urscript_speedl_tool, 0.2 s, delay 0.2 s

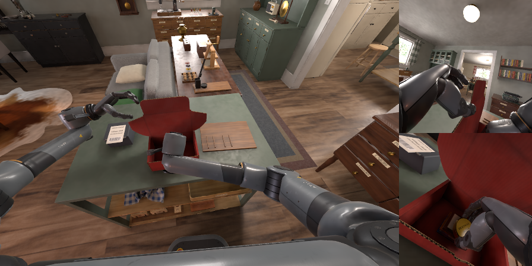R -124 590 388, -3 100 0, -17 0 98, 48, tips 17 12 124, 26 77 125, 6 78 125, -15 71 121. L -272 386 453, 93 33 -12, -30 57 -76, 50, tips 17 -13 123, 27 -80 124, 6 -80 124, -16 -80 121. Base. Head -4 50. Camera 650, 0 77 64, 100 0 0

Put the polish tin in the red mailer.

speedl(in_tool([-0.001, 0.001, 0.017, 0.00, 0.00, 0.00]), a=5) # right
rq_move(166) # right
set_thumb([0.000, 0.000, 0.000]) # right
set_index([0.000, 0.000, 0.000]) # right
set_middle([0.000, 0.000, 0.000]) # right
set_ring([0.000, 0.000, 0.000]) # right
speedl(in_tool([0.000, 0.000, 0.000, 0.00, 0.00, 0.00]), a=5) # left
rq_move(121) # left
set_thumb([0.000, 0.000, 0.000]) # left
set_index([0.000, 0.000, 0.000]) # left
set_middle([0.000, 0.000, 0.000]) # left
set_ring([0.000, 0.000, 0.000]) # left
set_base([0.000, 0.000, 0.00])
set_head([0.00, 0.00])
